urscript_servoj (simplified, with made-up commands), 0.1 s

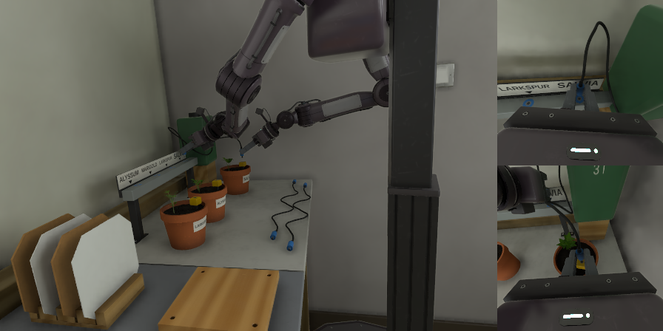R joints -24 6 -2 106 -13 -24 3, 488 -173 965, 81 22 -54, 26 -97 0, 14. L joints 40 2 -81 56 37 -49 55, 659 -27 996, 89 7 -46, 8 -100 0, 14. Torso joints 932. Base. Camera -110 897 1165, 47 -86 -21, -88 -46 -8
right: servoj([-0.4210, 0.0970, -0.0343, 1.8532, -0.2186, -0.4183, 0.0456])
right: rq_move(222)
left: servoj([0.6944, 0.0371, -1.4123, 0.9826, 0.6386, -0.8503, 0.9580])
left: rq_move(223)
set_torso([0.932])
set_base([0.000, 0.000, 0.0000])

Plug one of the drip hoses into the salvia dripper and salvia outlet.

right: servoj([-0.4185, 0.0968, -0.0349, 1.8459, -0.2176, -0.4133, 0.0443])
right: rq_move(255)
left: servoj([0.6920, 0.0296, -1.4133, 0.9676, 0.6380, -0.8424, 0.9620])
left: rq_move(255)
set_base([0.000, 0.000, -0.0001])
